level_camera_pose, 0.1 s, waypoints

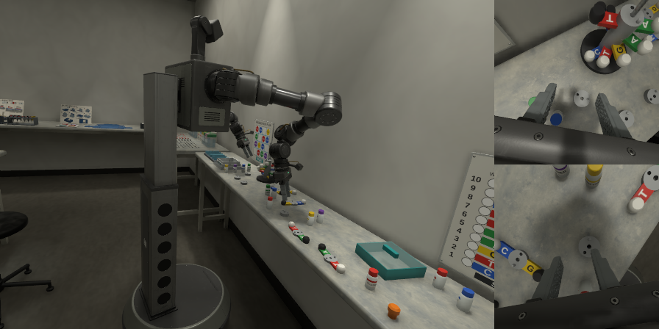R 213 384 1045, 25 96 -11, -42 1 -91, 42. L 47 331 1643, 52 83 -18, -34 0 -94, 58. Base. Camera 467, 2 24 97, 100 -9 0
R553596511525596489458501409042 L512583661552583482466500406058 B500500500

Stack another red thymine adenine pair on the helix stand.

R554599496517597485433500426042
